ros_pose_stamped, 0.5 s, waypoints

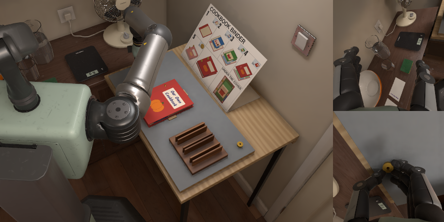R 666 -206 41, 0 0 -100, -97 -24 0, 10, tips 0 -14 145, 23 15 147, 0 13 146, -23 10 146. L 518 291 287, 79 -19 -58, -50 -75 -43, 126, tips 0 76 145, 23 -74 147, 0 -74 147, -23 -74 147. Base. Camera -448 -402 1195, 59 4 -81, 6 -100 0
right_pose: {position: {x: 0.6663, y: -0.2056, z: 0.0406}, orientation: {x: -0.787, y: 0.617, z: 0.001, w: 0.001}}
right_gripper: {position: 0.0099}
right_thumb: {thumb_x: 0.0000, thumb_y: -0.0145, thumb_z: 0.1449}
right_index: {index_x: 0.0230, index_y: 0.0149, index_z: 0.1473}
right_middle: {middle_x: 0.0000, middle_y: 0.0131, middle_z: 0.1464}
right_ring: {ring_x: -0.0230, ring_y: 0.0099, ring_z: 0.1456}
left_pose: {position: {x: 0.5176, y: 0.2913, z: 0.2865}, orientation: {x: -0.821, y: 0.343, z: -0.450, w: 0.072}}
left_gripper: {position: 0.1261}
left_thumb: {thumb_x: 0.0000, thumb_y: 0.0757, thumb_z: 0.1449}
left_index: {index_x: 0.0230, index_y: -0.0741, index_z: 0.1465}
left_middle: {middle_x: 0.0000, middle_y: -0.0741, middle_z: 0.1465}
left_ring: {ring_x: -0.0230, ring_y: -0.0741, ring_z: 0.1465}
base: {forward: 0.0000, left: 0.0000, turn_left: 0.000}

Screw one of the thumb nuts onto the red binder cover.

right_pose: {position: {x: 0.6516, y: -0.2197, z: 0.0693}, orientation: {x: -0.850, y: 0.528, z: 0.002, w: 0.000}}
right_gripper: {position: 0.0000}
right_thumb: {thumb_x: 0.0000, thumb_y: -0.0118, thumb_z: 0.1434}
right_index: {index_x: 0.0230, index_y: 0.0109, index_z: 0.1462}
right_middle: {middle_x: 0.0000, middle_y: 0.0119, middle_z: 0.1458}
right_ring: {ring_x: -0.0230, ring_y: 0.0100, ring_z: 0.1455}
left_pose: {position: {x: 0.5175, y: 0.2914, z: 0.2865}, orientation: {x: -0.821, y: 0.343, z: -0.450, w: 0.072}}
base: {forward: 0.0001, left: 0.0000, turn_left: 0.000}
